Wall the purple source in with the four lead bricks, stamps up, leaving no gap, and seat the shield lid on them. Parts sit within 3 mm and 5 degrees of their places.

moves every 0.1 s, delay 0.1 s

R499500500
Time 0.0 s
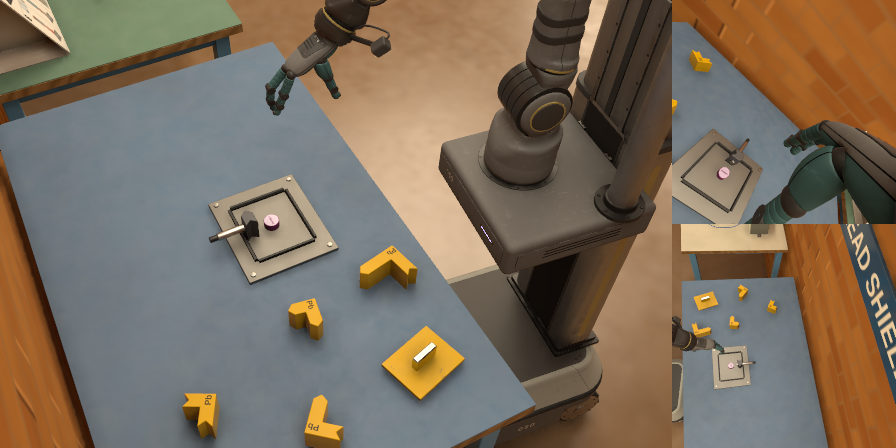C550 R485708483500600500406500467081t513490603i518589604m503590605e585663510

R499497500
R499491500e500491500
R499481500e500482500
R499472500e500474500
R499468501e500472500
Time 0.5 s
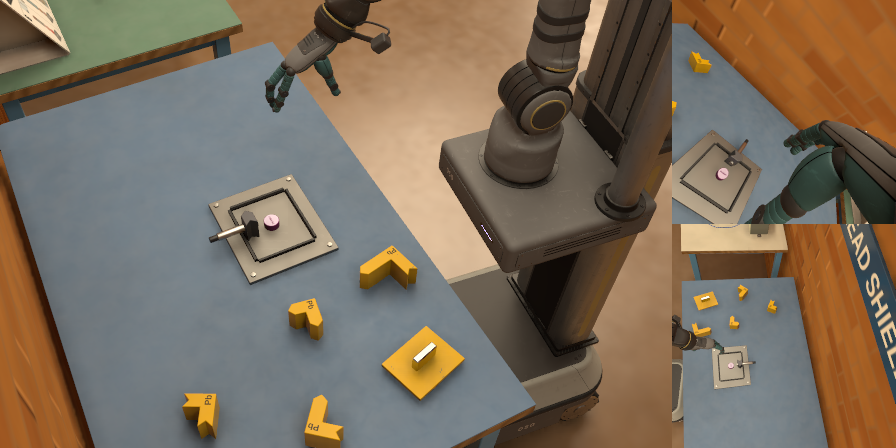C550 R485705483500600500406500467081t513490603i518589604m503590605e585661510

R500469501e500472500
R500471501e500472500
R500475500e500472500
R499481500e500475500
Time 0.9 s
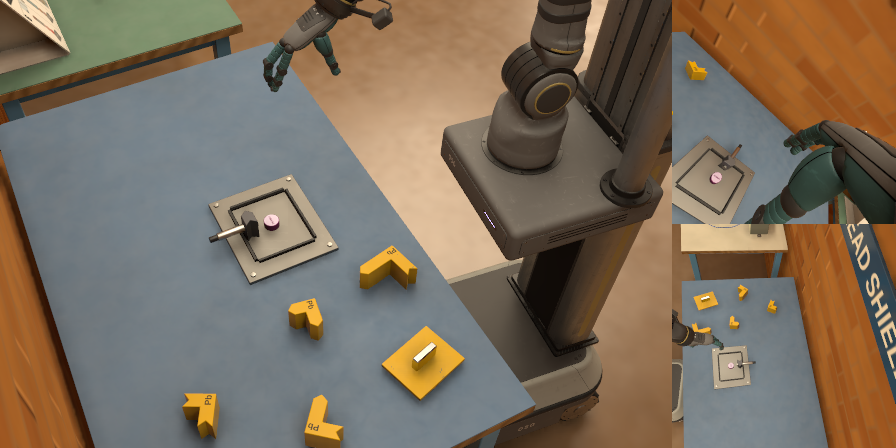C550 R485695483500600500406500467081t513490603i518589604m503590605e585652510

hold
hold
hold
hold
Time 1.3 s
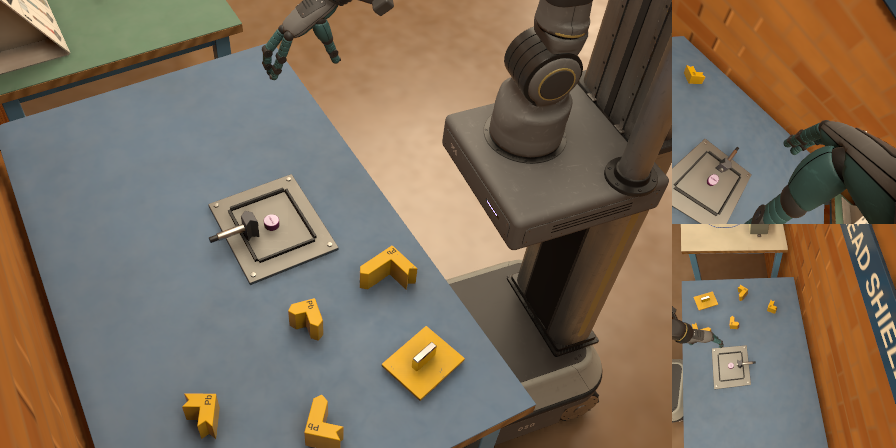C550 R485690483500600500406500467081t513490603i518589604m503590605e585645510

B502499501
B512497505
B527493512
B542489518
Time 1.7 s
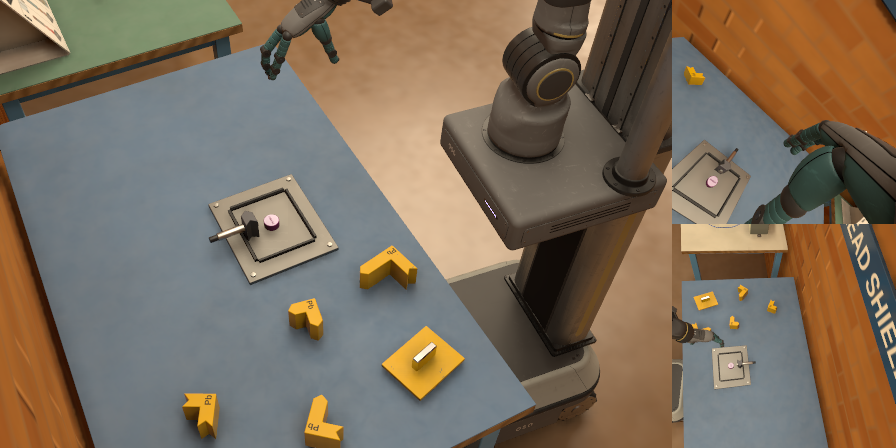C550 R483690482499600500406500466081t513490603i518589604m503590605e584646510

B552486523
B557486525
B556486524
B549488521
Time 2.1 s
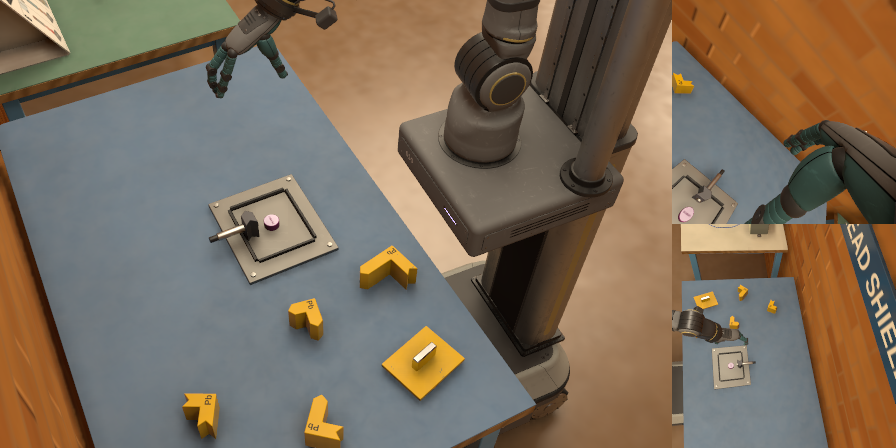C550 R463690473500600500408500460081t513490603i518589604m503590605e564646507

B536491516
B520495509
hold
hold
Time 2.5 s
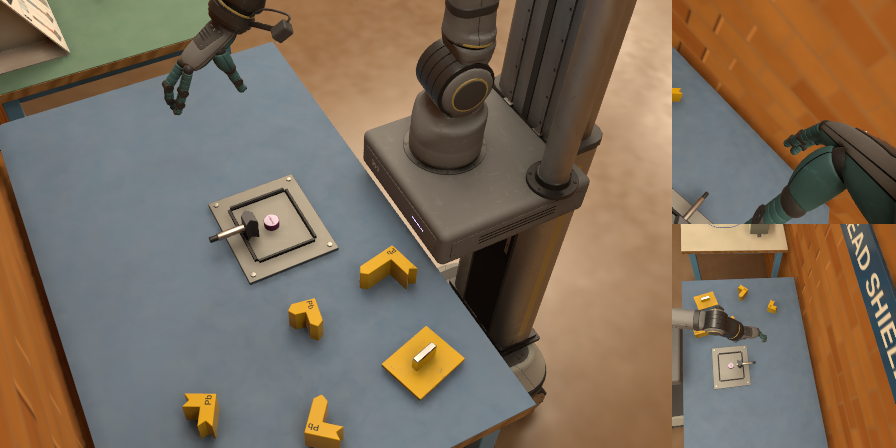C550 R451691466500600500410500456081t513490603i518589604m503590605e548646504

hold
hold
hold
R501502497t500506501i500494501m500494500
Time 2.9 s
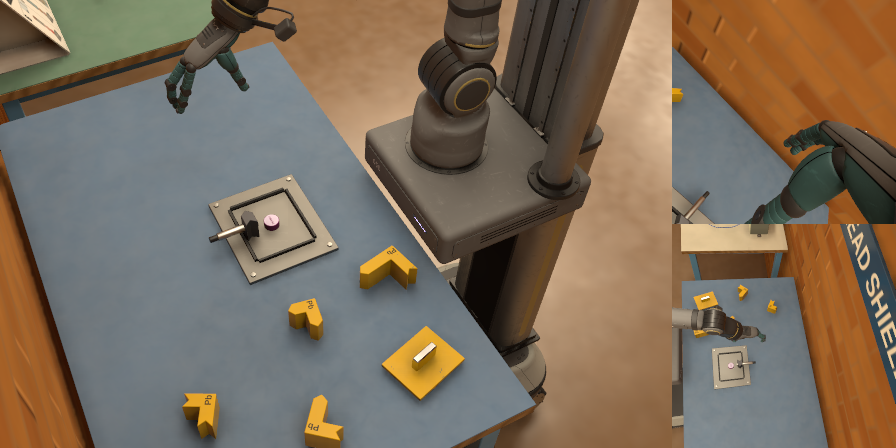C550 R452690466500600500410500456081t513490603i518589604m503590605e548646504

R503506491t500511501i500489501m500488500
R509516476501499500500t500511501i500488501m500488500
R514527460501498500500t500512500i500489500m500488500
R521537444501497501500t500503500i500501500m500499500
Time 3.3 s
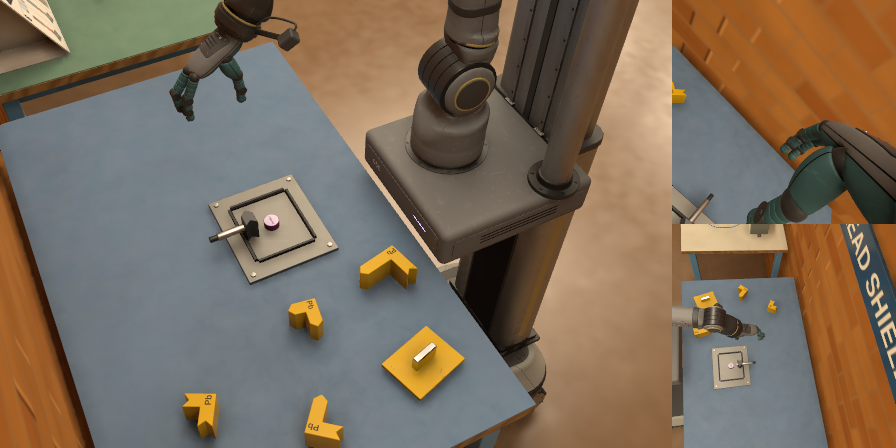C550 R453692464500600500410500456067t513499605i518579606m503580605e549646504

R525545433501497501500t500511500i500494500m500496500
R528549427501497501500t500502500i500499500
R529550425501497501500t500504500i500497500m500495500
R529550424501496501500i500497500m500496500
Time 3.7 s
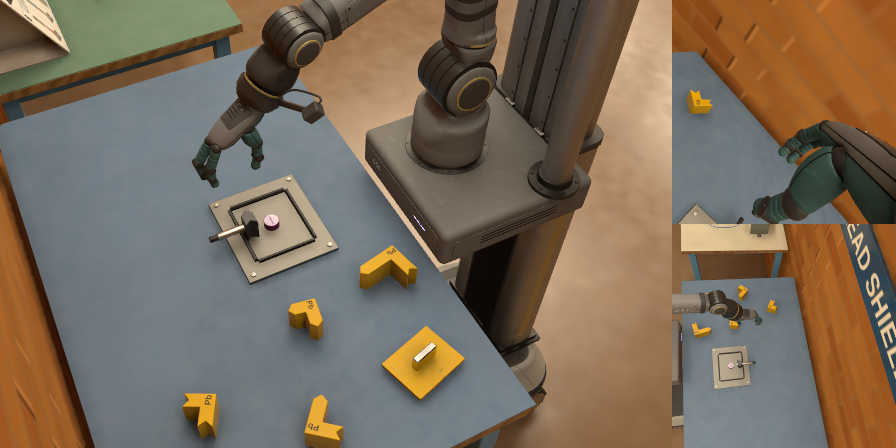C550 R461708440499600503412500453053t513508605i518573606m503573605e546646501

R530550424501496501500t501514499i500492500m500496500
R530550424t500501500i500500499m500498500
R530550424500497501500t500504500i500498500m500498500
R529550425500497501500t499494500i500502500m500500499
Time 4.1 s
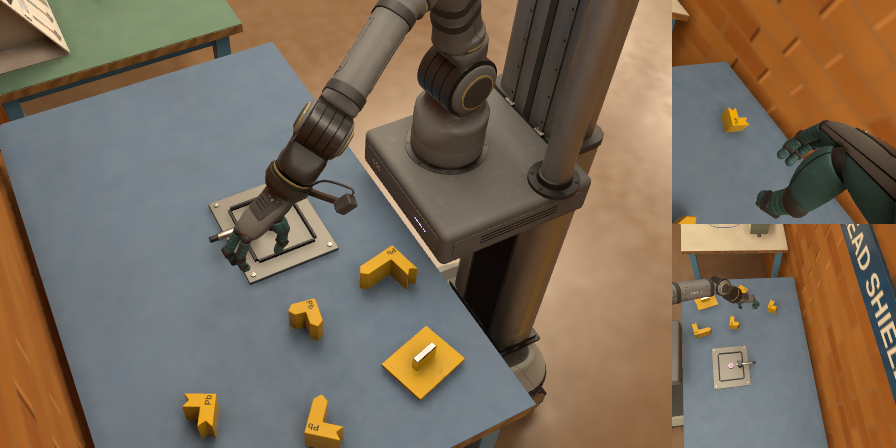C550 R471725415498600505413501450043t513514605i518569605m503570605e535647491

R529551425501497501500m500501500
R528551425501497501500t500496500m500501500
R527551427501497501500
R524549436500497502500
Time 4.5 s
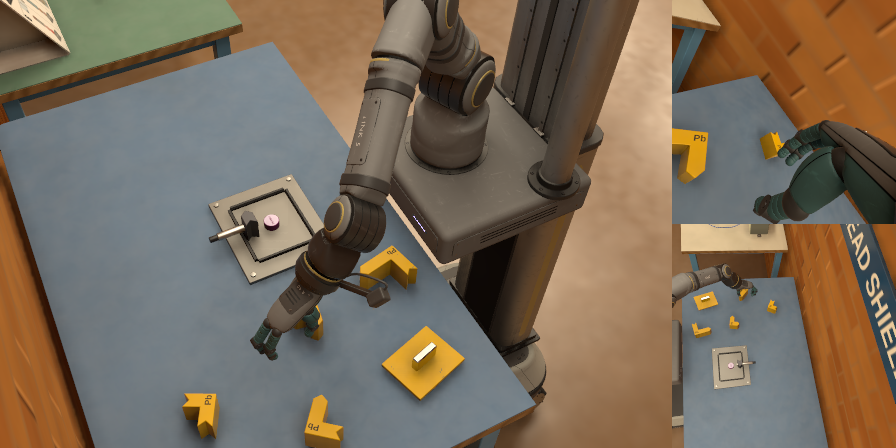C550 R481741390497600506415501447048t513509605i518570606m504570605e525656473

R520544448500498502500
R513532466
R506520481500499501500
hold
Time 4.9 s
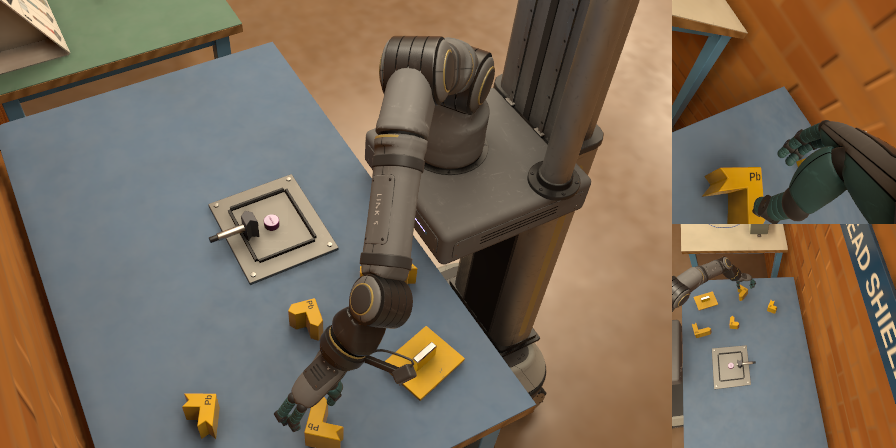C550 R488755373496600507417500445048t513509605i518570606m504570605e523671456

R499503498
hold
hold
hold
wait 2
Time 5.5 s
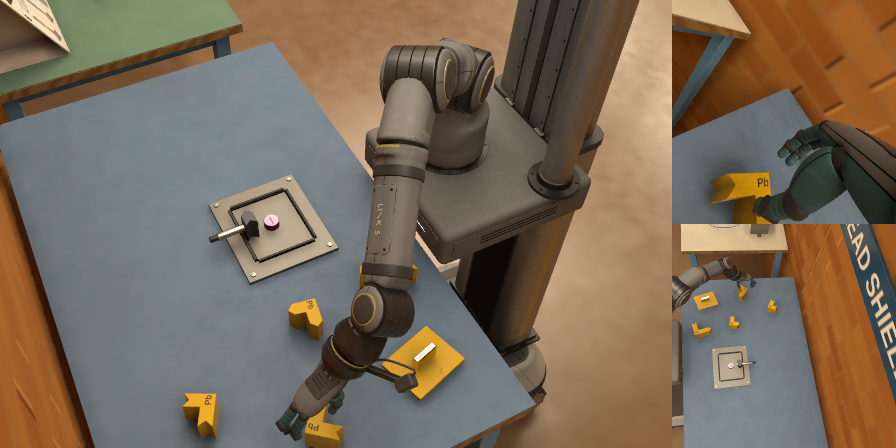C550 R488757372495600507417500444048t513509605i518570606m503570605e523673454

R498498502
hold
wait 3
R500501501t500505500i500496500m500495500
R500505502
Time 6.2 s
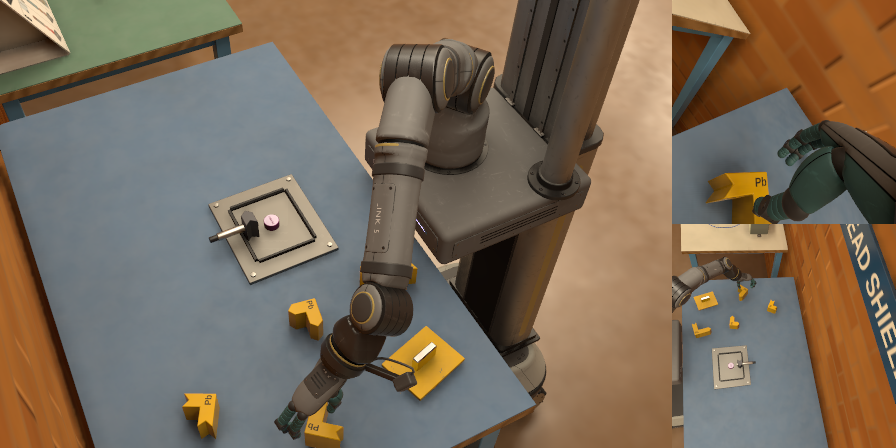C550 R488757372495600507417500444048t513509605i518570606m504570605e523673454

R501512502t500505500i500495500m500495500
R501520503t500504500i500495500m500495500
R501525502t500504500i500494500m500495500
R500526502t500504500i500494500m500495500
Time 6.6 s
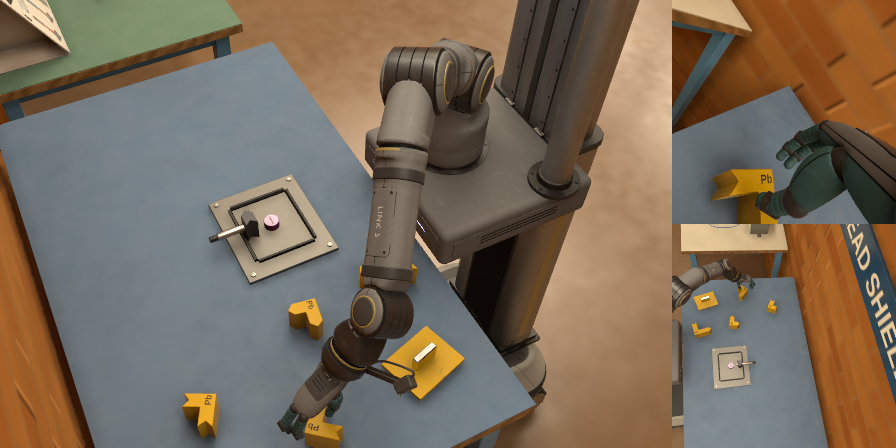C550 R488760372495600507417500444038t513514605i518565606m504564605e523674453

R499520501t500504500i500494500m500495500
R499513501t500505500i500494500m500495500
Rt500505500i500499500m500495500
R499502501t500500499m500495500
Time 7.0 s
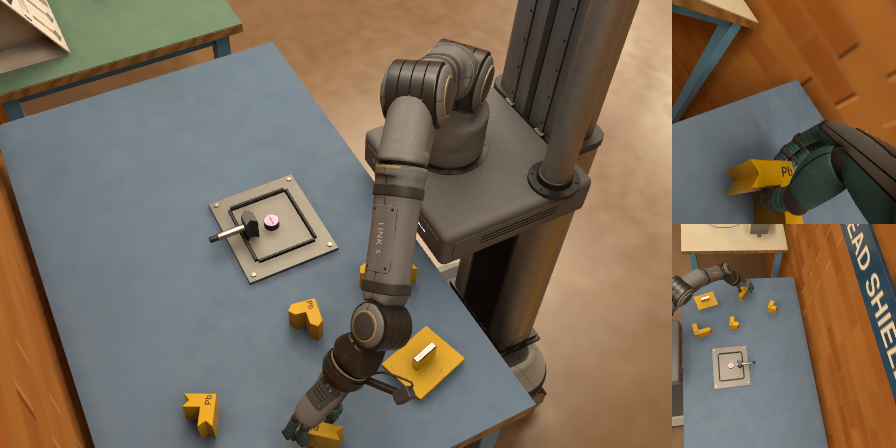C550 R488767373495600507417500444027t513518605i518558606m504558605e524677451

Rt500502499i500496499m500499500
Rt501516496i499487496m500496498
Rt503530490i499479493m500492496
Rt503534486i499477491m500490495
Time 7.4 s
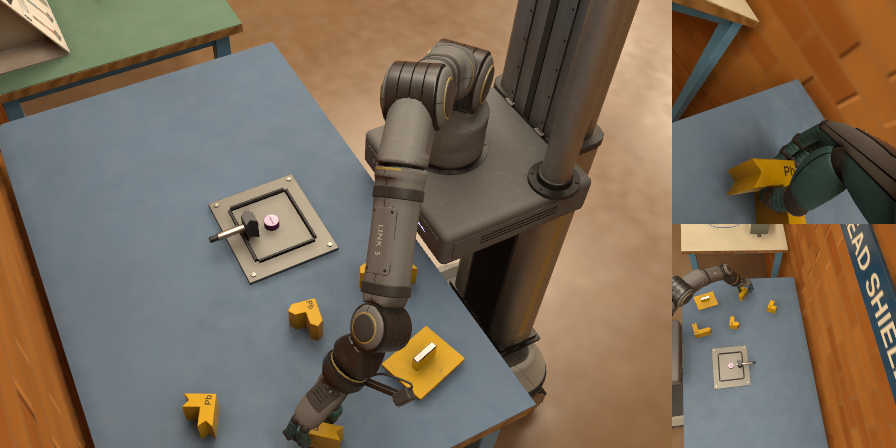C550 R488768373495600507417500444023t513520604i518556605m503555605e524677451

hold
R499500501t504533486i498478491m501490496
Rt505535484i497476490m501489496
Rt505535483i498476489
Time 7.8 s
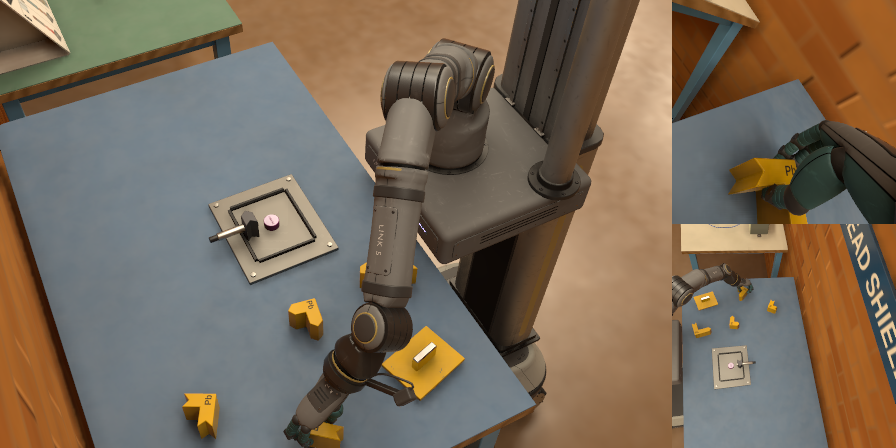C550 R489768373495600507417500444021t512522604i518555605m503555605e524677451

Rm501488495
hold
R499499501
R499497501
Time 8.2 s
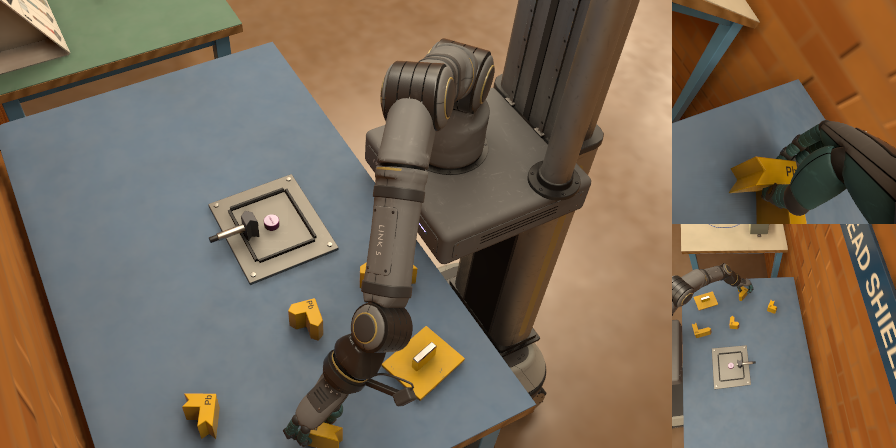C550 R489768373495600507417500444020t512522604i516555605m502555605e524677451

R498490502
R498481504500501500500
R495469512500503500500
R492460526500505500500
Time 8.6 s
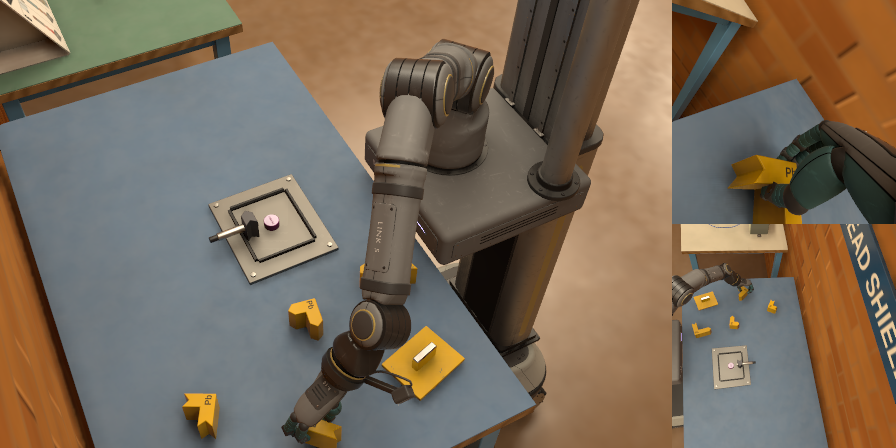C550 R488766373496600507417500445020t514522604i516555605m501554605e524676451

R486459544501509500500
R481460560501512500500
R476469571502514500500t502535483i501475489
R474479576502516499500
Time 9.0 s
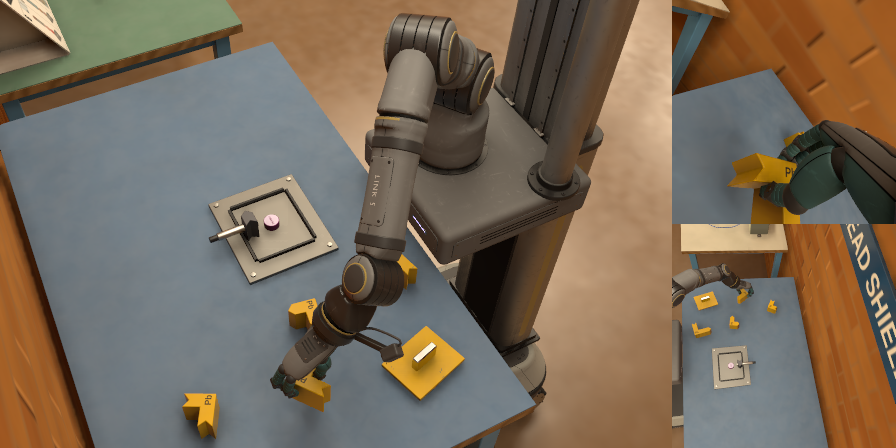C550 R483754387496600508412500453020t515522604i516555605m501554605e525665460

R474489578502516499500
R474494579503516499500
R474496579503516499500t501535483
R474497580503516499500
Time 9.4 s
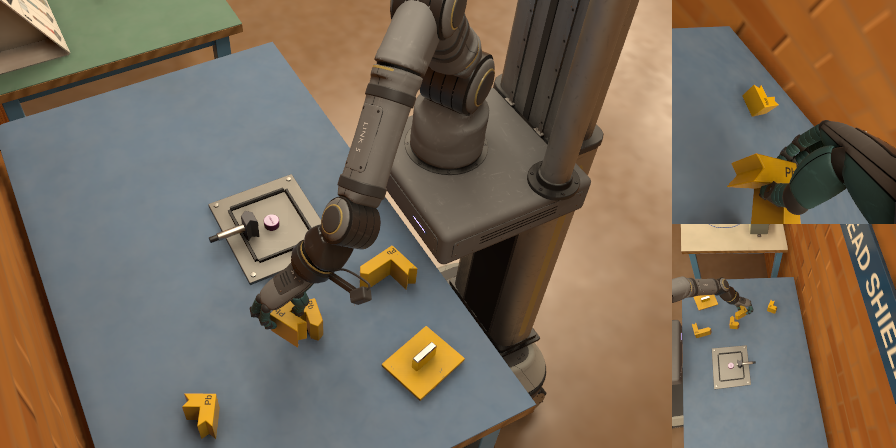C550 R475751413498599510405501470020t514522604i516555605m501554605e527655473

R473498579502516499500
R474498579502516499500
R473498579502516499500
R474497579503516499500
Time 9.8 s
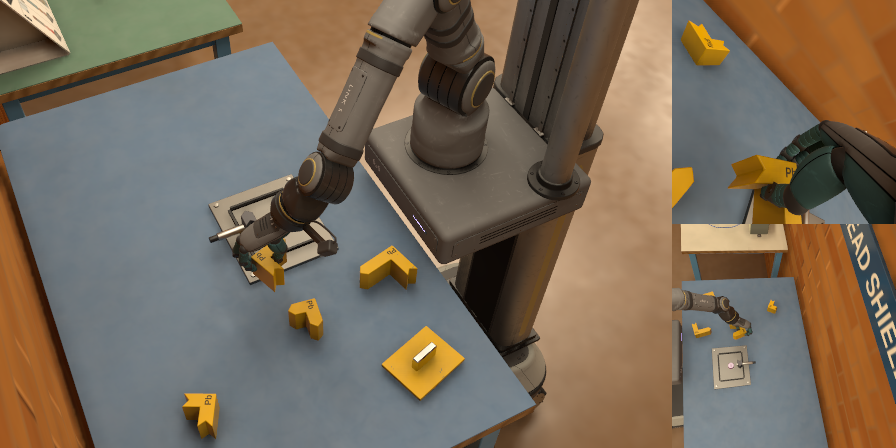C550 R466751439501599512401502487020t513522604i516555605m501554605e529651483

R474497579503516499500t501535483m503488494
R474497578503516499500
R475499575502515499500
R477500569502514499500
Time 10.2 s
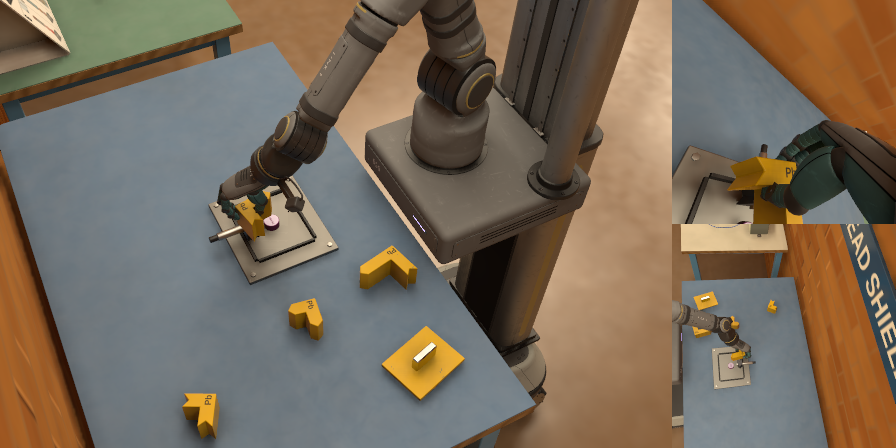C550 R458751465504599514400503506021t512522604i517555605m503555605e530649489

R482506556502511499500
R488513538501508499500
R493520521
R497523509
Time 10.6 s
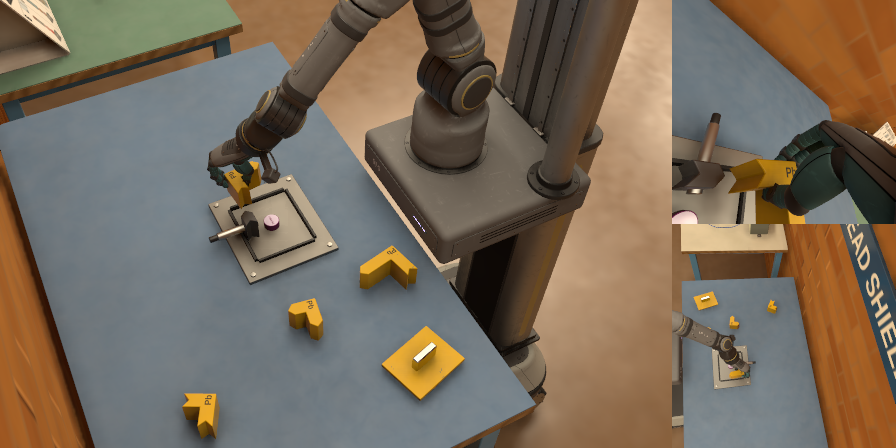C550 R452754483507599515402504518021t511522604i517555605m503556605e527649492

R499520503
R500514500
hold
R501501500
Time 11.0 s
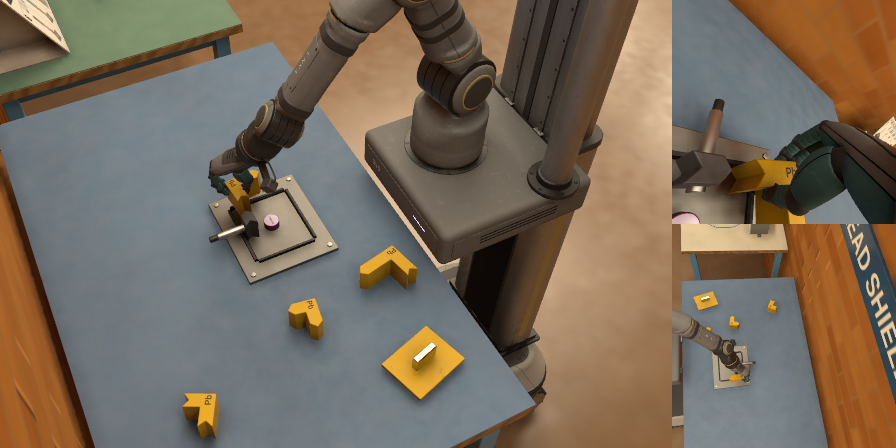C550 R451761484507599515402504519021t511522604i517555605m503556605e522652488

hold
hold
R500498500
hold
Rt506534484
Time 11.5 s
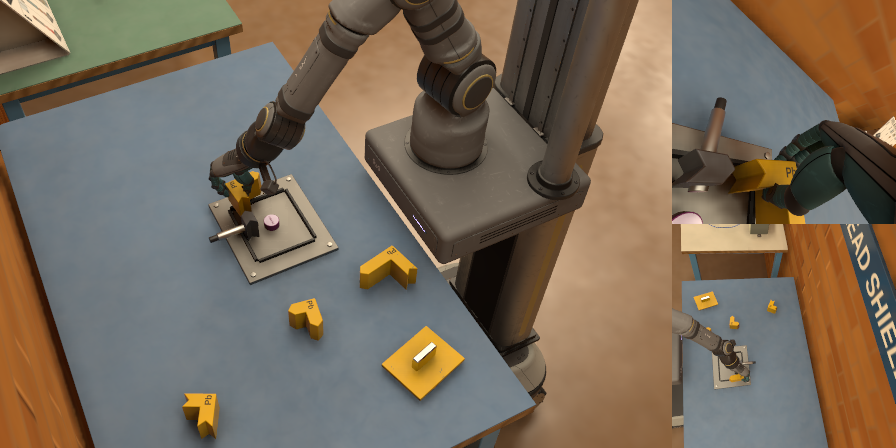C550 R452762484507599515402504519021t511522604i517555605m503556605e522652487

Rt507534484
hold
hold
Rt502534484
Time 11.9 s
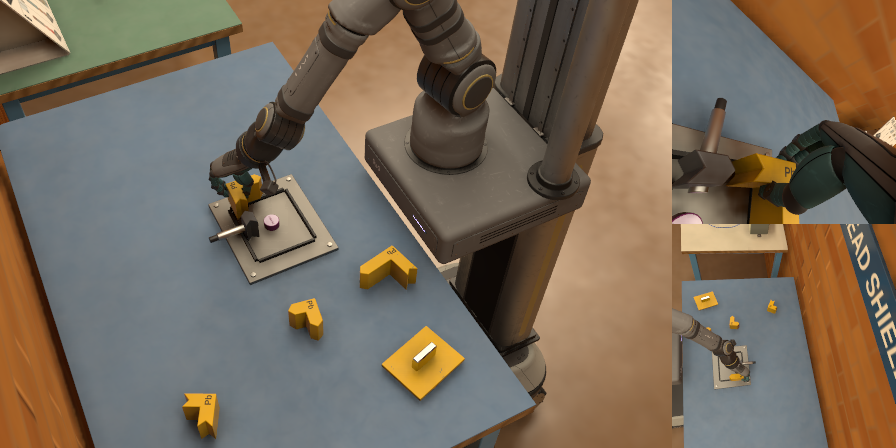C550 R451762484507599515402504519021t516522604i517555605m503554605e522652487

Rt499534484m501489494
hold
hold
hold
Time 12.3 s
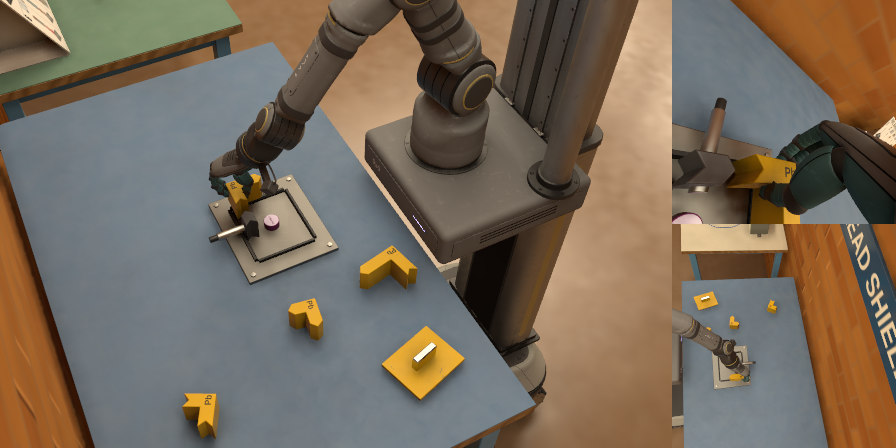C550 R452762484507599515402504519021t515522604i517555605m503555605e522652487

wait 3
R501498500
R502498500
hold
hold
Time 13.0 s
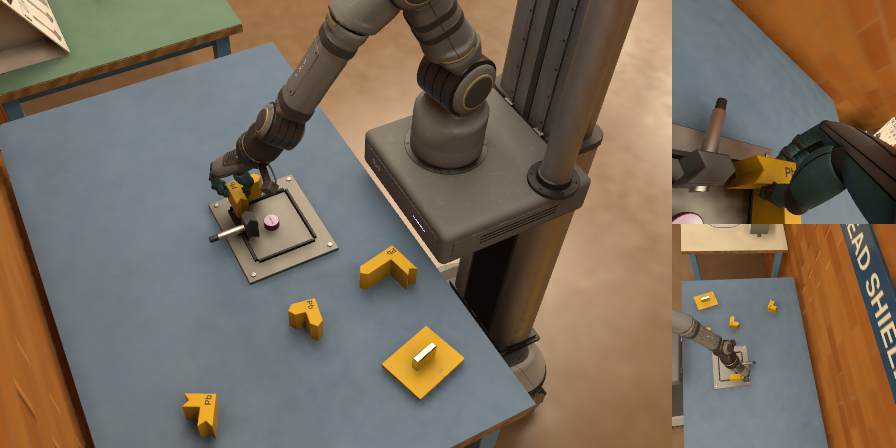C550 R452762484507599515402504519021t514522604i517555605m503555605e522652487

R500498500500501499500
hold
hold
R501498500500500500500
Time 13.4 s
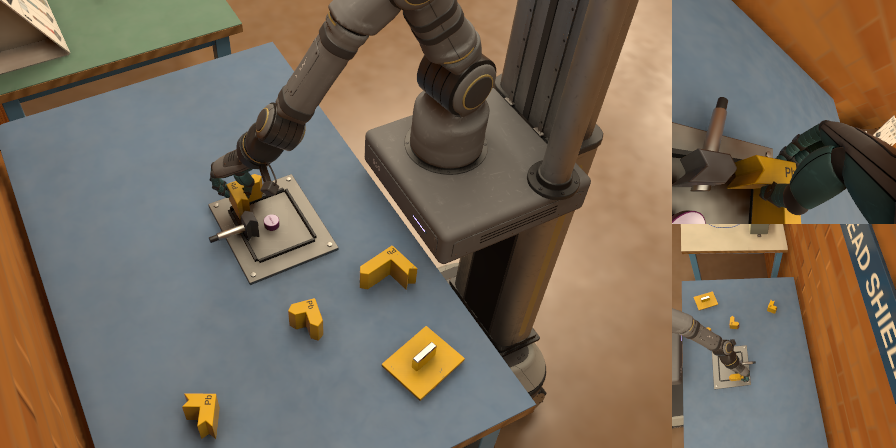C550 R452762484508599515402505520021t514522604i517555605m503555605e521652487

R501498500
R502499498499500501500
R502500496
R502501495499501501500e498501499
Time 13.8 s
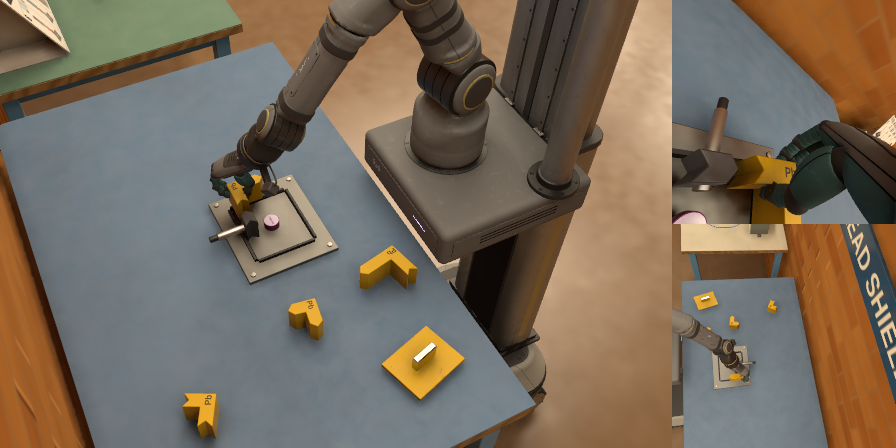C550 R452762483507599515402504520021t514522604i517555605m503555605e522652487

R502501495499501501500e498501501
R502501496
R502501496
R502501497
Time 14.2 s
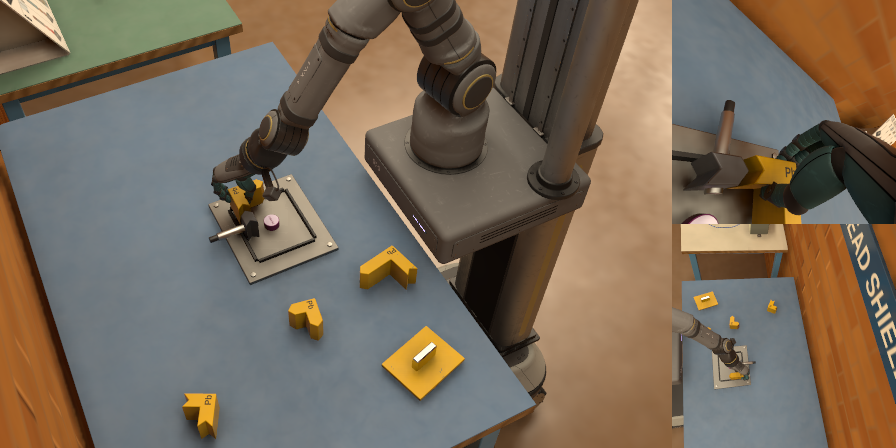C550 R453763482506599513402503520021t514522604i517555605m503555605e521653486

R501502498
R501503499
R500505500
R500504500
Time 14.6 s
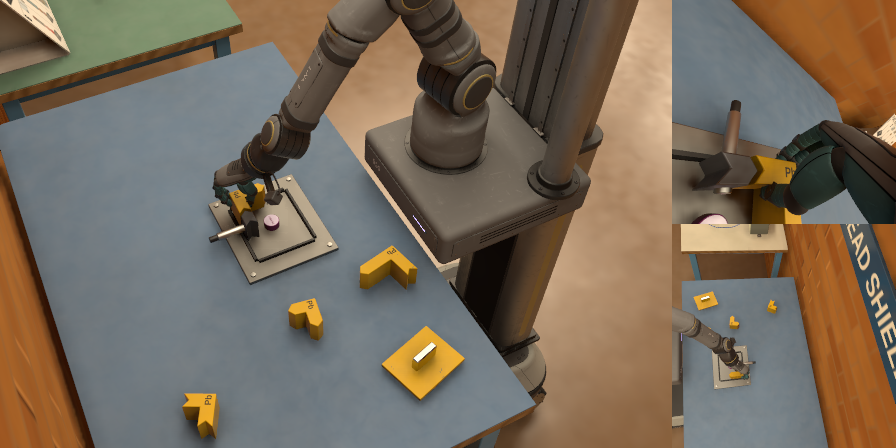C550 R453765481506599513402503521021t514522604i517555605m503555605e520653485

R500503501
hold
hold
hold
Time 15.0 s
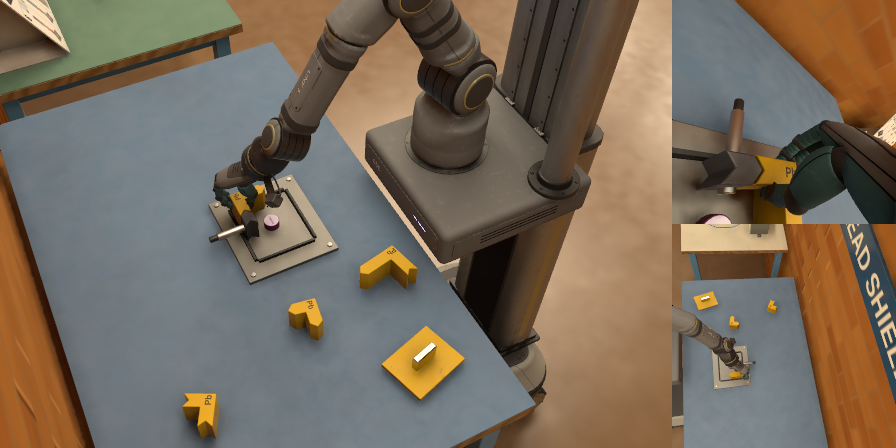C550 R453766480506599513402503521021t513522604i517555605m503555605e519654485

R500503501t503526490i500481493m501491496
Rt501509498i500493498m501497499
R500502501t500499500i500501500m500501500
R500501500t499499500i499501500m500502500
Rt499499500i499502500m500502500
R500500501t499498500i499502500m500502500
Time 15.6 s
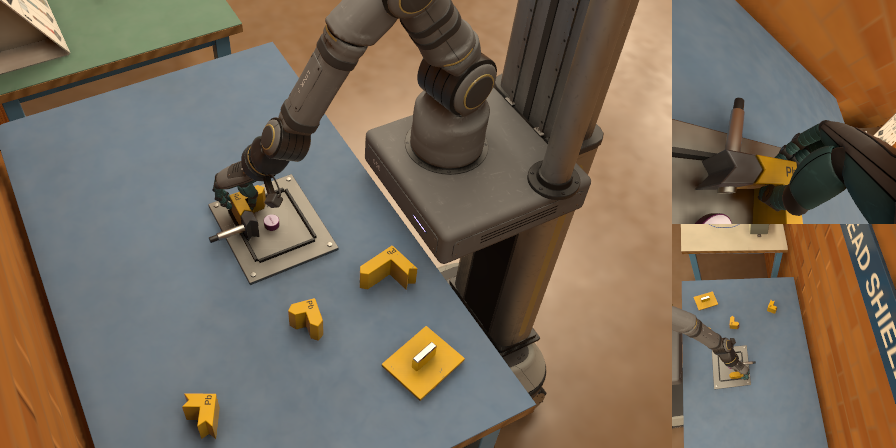C550 R453766480506599513402503521025t514519604i518557605m503557605e519654485

R500498501t499494500i499505500m500506500
R500495500t499490500i500510500m501511500
R499487498500499500500i500510499
R498480493499497500500t499497500i501504500m501504500
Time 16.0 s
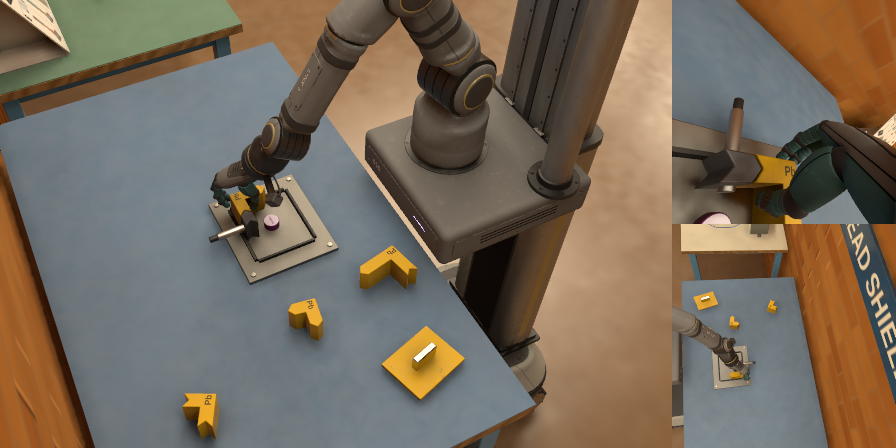C550 R453765481506599513402503520040t513513605i517565605m503565605e520654485

R496474480499491501500
R494473463498484501500t500502500
R492477442498476501500i500499500
R492484426498470500500i500499500
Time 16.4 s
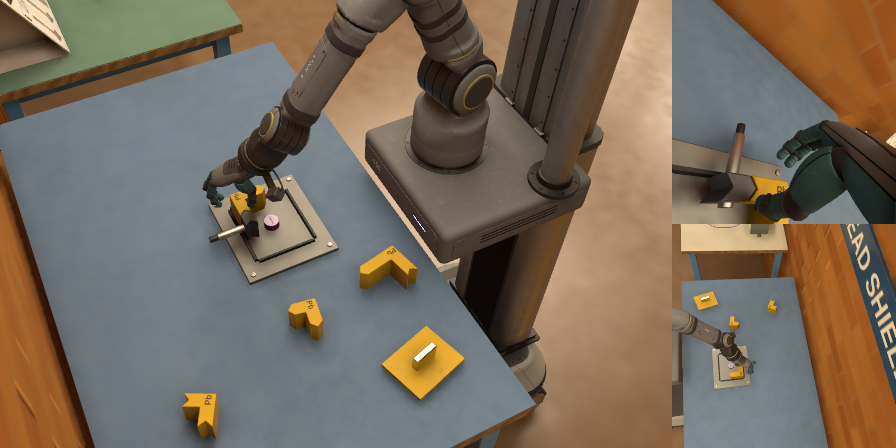C550 R452757473504599512400502509043t513512604i518567605m504567605e524651488

R494491416497467500500
R497496412497465500500
R501499413497464500500
R505500415497464499500
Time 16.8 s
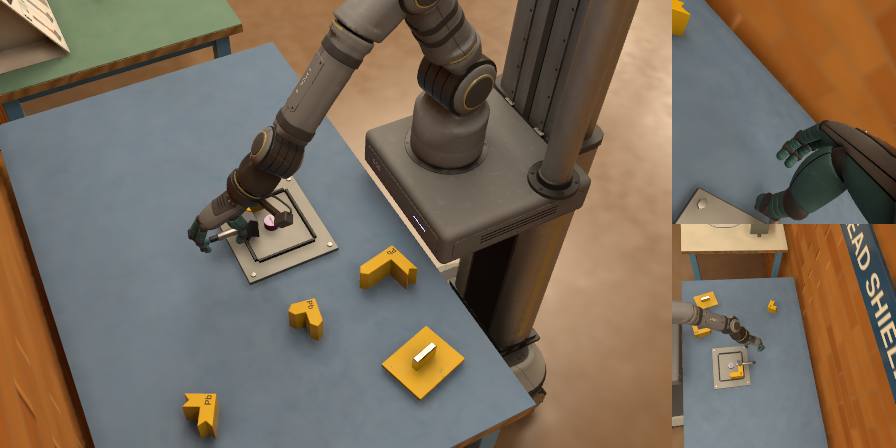C550 R450754446499599511404502472042t513512604i518566605m504567605e522653485

R510500419496464499500
R515500422496464499500
R519500427496464499500
R523500431496464498500
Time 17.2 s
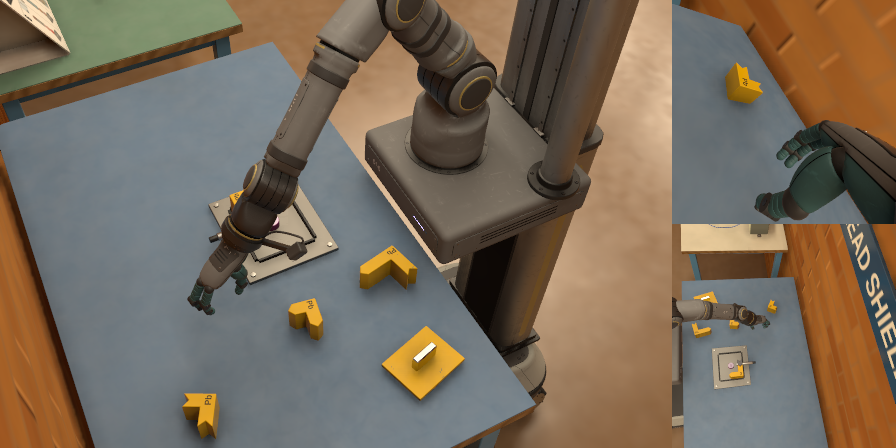C550 R454754418497600507423502436042t513512604i518566605m504567605e514658482

R526499436497464497500
R529499440497464497500
R531500444497464497500
R532502449497464497500
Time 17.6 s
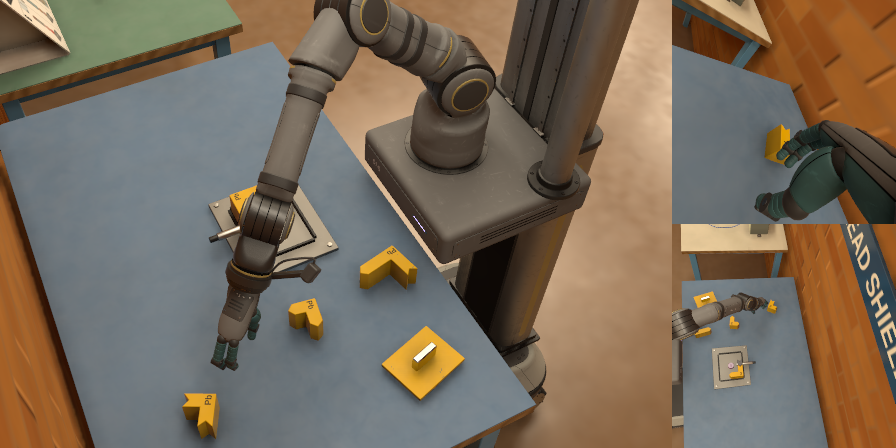C550 R462754397497600503456502410042t513512604i518566605m504567605e502667482

R530503456497467497500e470547494
R527504464498472498500e478543491
R519503476498481498500
R512501486499488499500
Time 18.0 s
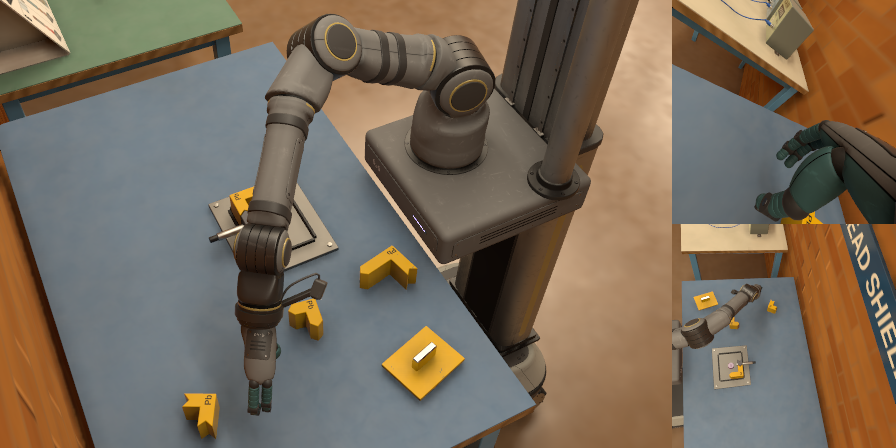C550 R472755382499600501491501400042t513512604i518566605m504567605e492681480

R505500494
hold
hold
hold
